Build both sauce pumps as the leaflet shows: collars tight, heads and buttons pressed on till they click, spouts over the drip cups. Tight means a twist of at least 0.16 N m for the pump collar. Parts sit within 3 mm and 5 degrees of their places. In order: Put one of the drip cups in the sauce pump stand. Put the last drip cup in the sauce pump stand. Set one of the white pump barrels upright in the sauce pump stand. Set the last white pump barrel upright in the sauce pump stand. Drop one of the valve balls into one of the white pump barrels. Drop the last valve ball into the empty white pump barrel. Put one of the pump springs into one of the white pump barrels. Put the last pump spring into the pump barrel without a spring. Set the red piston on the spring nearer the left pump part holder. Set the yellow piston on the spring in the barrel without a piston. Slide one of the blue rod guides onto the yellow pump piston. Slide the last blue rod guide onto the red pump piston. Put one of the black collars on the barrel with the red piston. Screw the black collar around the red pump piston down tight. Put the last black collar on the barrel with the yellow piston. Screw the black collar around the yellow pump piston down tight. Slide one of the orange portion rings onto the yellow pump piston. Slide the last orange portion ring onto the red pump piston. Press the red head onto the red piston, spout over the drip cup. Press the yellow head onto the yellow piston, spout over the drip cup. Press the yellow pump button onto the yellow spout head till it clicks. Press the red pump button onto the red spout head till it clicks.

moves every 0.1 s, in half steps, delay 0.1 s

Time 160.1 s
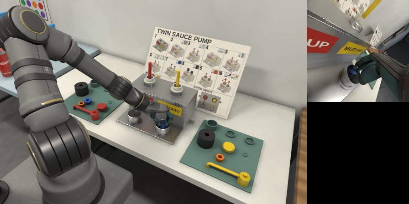C536 R512641408521598500598479501014t513526605i520553605m506553605e429546376

Rt500504500i500497500m500497500
Rt500507500i500495500m500494500
Ri500495500
Rt500503500i500494500
Rt500504498i500498499m499498498
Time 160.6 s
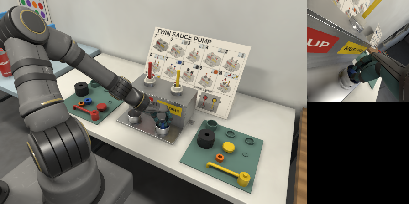C536 R512641408521598500598479501007t513529605i520550606m506549606e429546376

Ri499499499
Ri499500499
Rm500498500
hold
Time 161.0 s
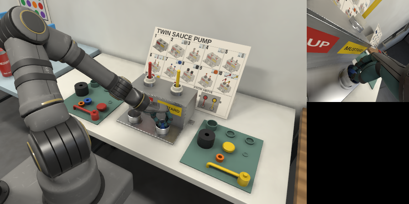C536 R512641408521598500598479501007t513529604i520550605m505549605e429546376

hold
R500498500
R500496500
R500492500
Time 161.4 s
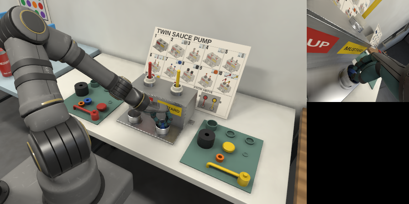C536 R512641408521598500598479501007t513530604i520550605m506549606e429546376

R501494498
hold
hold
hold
